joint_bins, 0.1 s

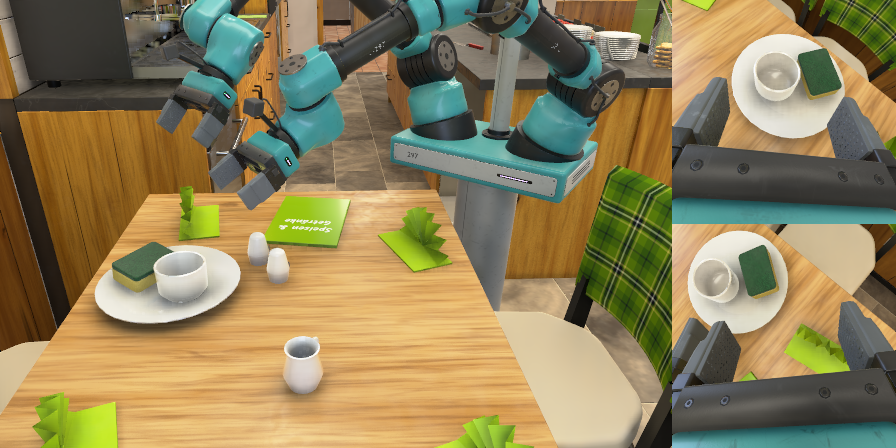R joints 3 42 76 129 -21 32, 818 -262 1006, 71 -7 -70, -5 -100 6, 94. L joints -22 64 61 82 -14 85, 858 -100 950, 85 -25 -47, -28 -96 0, 94. Camera 1418 538 1305, -71 -54 -45, -60 80 -1

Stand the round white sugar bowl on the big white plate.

done
